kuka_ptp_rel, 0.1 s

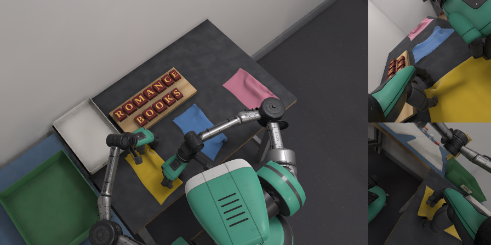R joints 106 43 -79 124 98 -59 -11, 409 28 22, -1 4 -100, 0 100 4, 40, tips 15 19 125, 24 74 125, 6 74 125, -10 40 66, -22 39 60. L joints 105 32 -75 83 107 -75 -42, 588 28 23, 0 3 -100, 1 100 3, 40, tips 15 -19 125, 24 -74 126, 6 -74 126, -10 -40 66, -21 -39 60. Torso joints 88. Base. Camera -12 260 1520, 36 -25 -90, -64 -77 -4

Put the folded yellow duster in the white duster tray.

R: PTP_REL {A1 -0.11, A2 0.01, A3 -0.07, A4 0.01, A5 -0.13, A6 0.08, A7 -0.03}
R: GRIP(39.9)
L: PTP_REL {A1 -0.15, A2 -0.03, A3 -0.03, A4 -0.09, A5 -0.08, A6 0.09, A7 -0.13}
L: GRIP(39.9)
